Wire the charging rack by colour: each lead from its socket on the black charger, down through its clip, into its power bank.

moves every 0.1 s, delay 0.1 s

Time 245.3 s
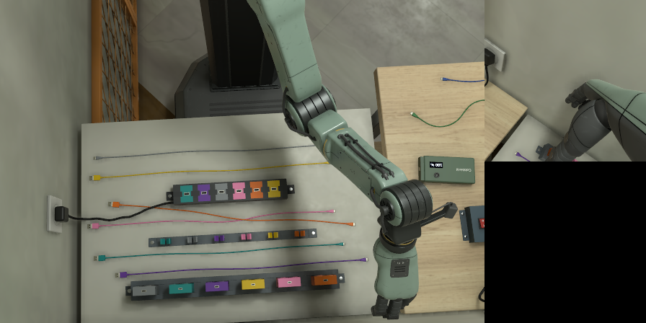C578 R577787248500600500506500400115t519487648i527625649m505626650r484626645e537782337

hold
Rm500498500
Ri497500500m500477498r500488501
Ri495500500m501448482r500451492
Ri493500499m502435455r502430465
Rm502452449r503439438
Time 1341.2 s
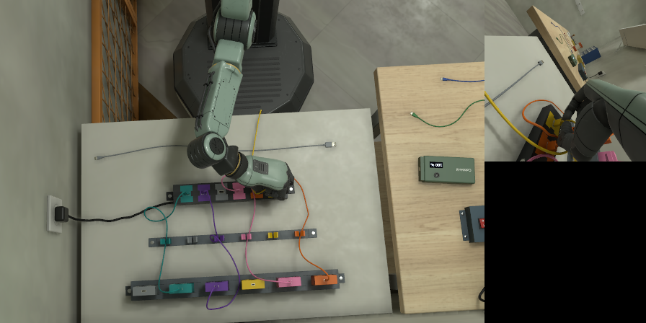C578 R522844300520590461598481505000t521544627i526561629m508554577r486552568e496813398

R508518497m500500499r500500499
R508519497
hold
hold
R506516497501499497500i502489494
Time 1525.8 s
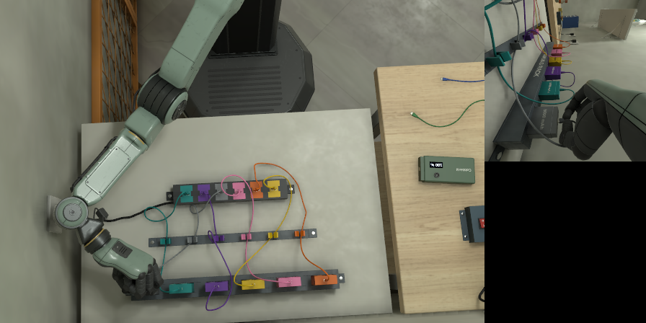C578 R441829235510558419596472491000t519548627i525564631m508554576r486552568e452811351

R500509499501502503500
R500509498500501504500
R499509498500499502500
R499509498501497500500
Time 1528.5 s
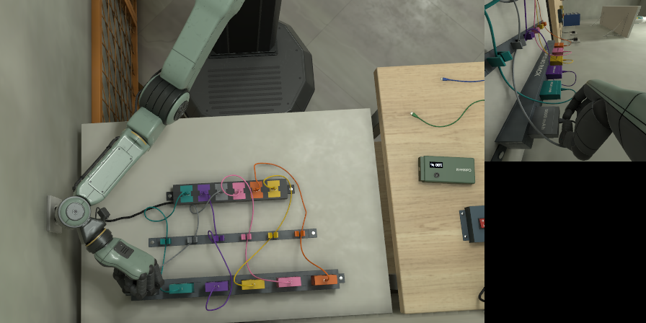C578 R441830235508559420596473490000t521544627i525568629m508553583r486549574e453812352

Rt503487503i498513501r500499507
Ri499507501r500499505
Rm500500502
Ri500499500
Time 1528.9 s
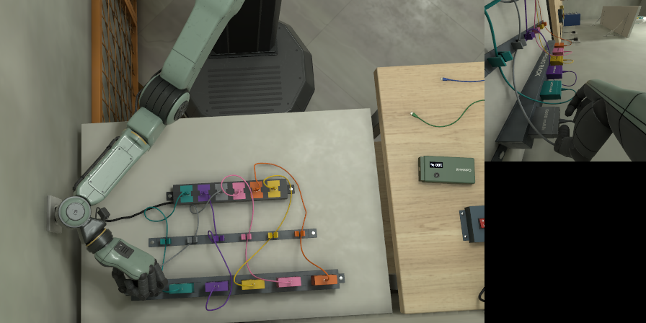C578 R441830235508559420596473490010t522535629i523577630m508552589r486548580e453813352

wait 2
R500500501
R500500502499500501500
R499499505499500502500
R499497509500501503500t501500500
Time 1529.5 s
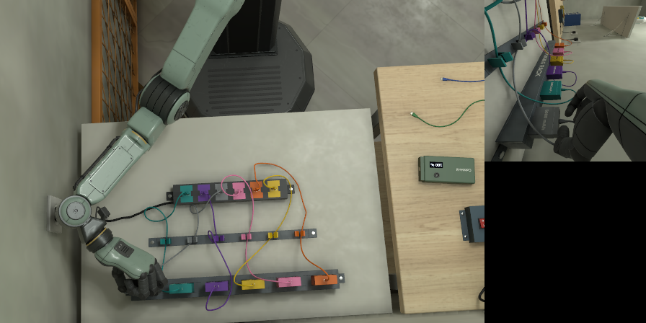C578 R441830236507559419596474490011t522534629i523577630m508552590r486548580e454814353

R499494514500503505500t500501500
R499490519499504508500t499502499
R499490521499504508500
R499491518499504507500
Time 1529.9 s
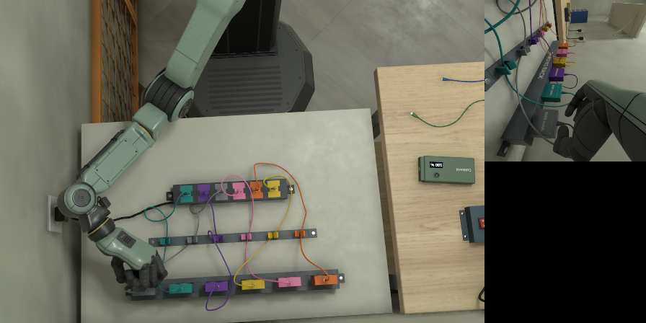C578 R440827243498558419597483485010t522535629i523577630m508552590r486548580e456824358

R499494512500503506500
R500497506
hold
hold
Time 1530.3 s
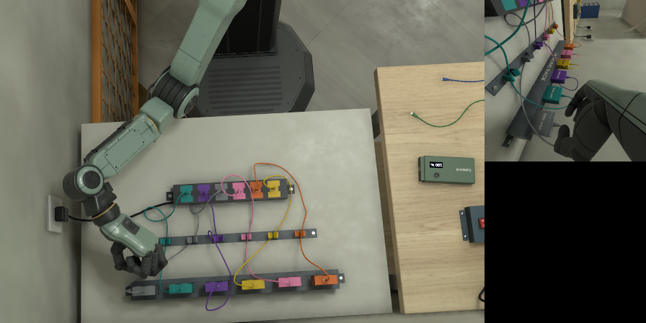C578 R439824248491558419598490482010t522536628i523577630m508552590r486548580e458827360

hold
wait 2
R500497500
R500491500e500491500
R500482500e500483500
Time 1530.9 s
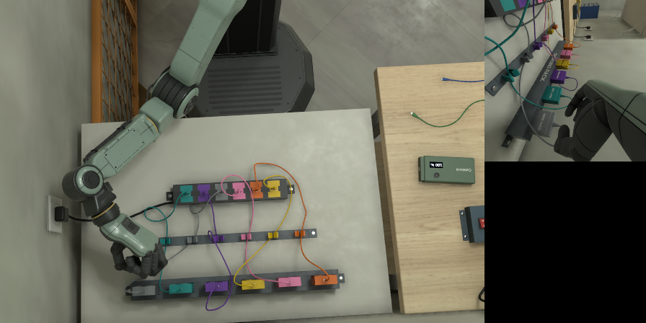C578 R439823247491558419598490482010t522536628i523577630m508552590r486548580e457826360

R500476500e500479499
R501477500e500480499
R500480500e500481500
R500482500e500482501
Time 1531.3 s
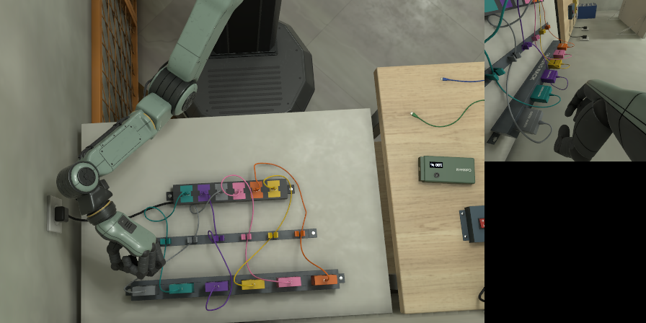C578 R439813247491558419598490482010t522536628i523577630m508552590r486548580e457817360

R500482500e500482501
R500481500e500482500
R500483500e500483501
R500483500e501483501
